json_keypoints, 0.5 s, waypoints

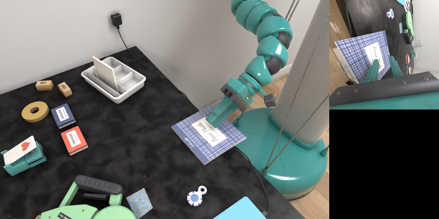R 578 60 794, 82 2 -57, 57 2 82, 30. Camera 914 376 1333, -33 -59 -74, -85 53 -3
{"arm": {"points": [479.5, 56.8, 862.5, 564.0, 59.2, 773.6, 592.6, 60.3, 815.1]}}

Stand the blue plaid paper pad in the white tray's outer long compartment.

{"arm": {"points": [378.2, 52.5, 801.9, 493.4, 56.2, 760.1, 500.5, 56.3, 810.0]}}
